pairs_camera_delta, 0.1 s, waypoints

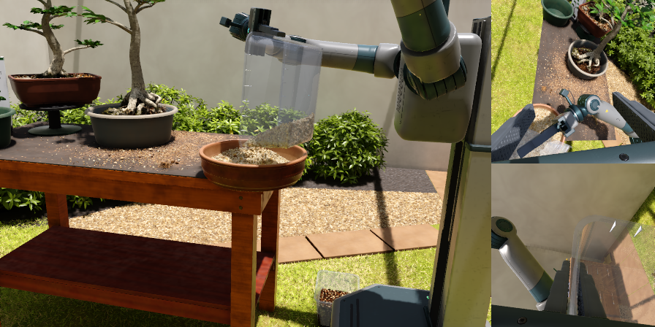R 86 -325 1134, 37 38 -85, -14 92 35, 12. L 40 -594 1132, -54 58 61, 12 -66 74, 128. Camera 1203, 2 -96 -27

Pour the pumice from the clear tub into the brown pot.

R: position x=-22 y=-5 z=+13 rotation rx=-1.2 ry=+0.5 rz=-1.9 grip=-12 | L: position x=+0 y=+0 z=+0 rotation rx=-0.5 ry=+0.1 rz=-0.2
